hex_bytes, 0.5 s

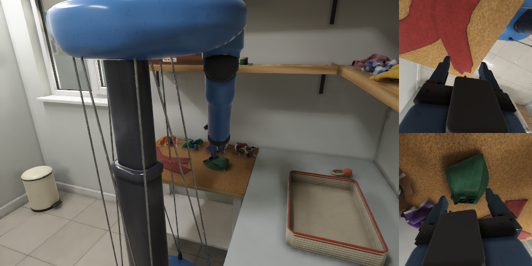R 95 595 1295, 0 100 0, -55 0 -84, 91. L -332 562 1265, -1 100 0, -10 -1 -100, 70. Base. Camera 1460, -1 35 94, 100 2 0

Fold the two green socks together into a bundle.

80F7FD8F47FC802AA500080080080080080080041A800800800
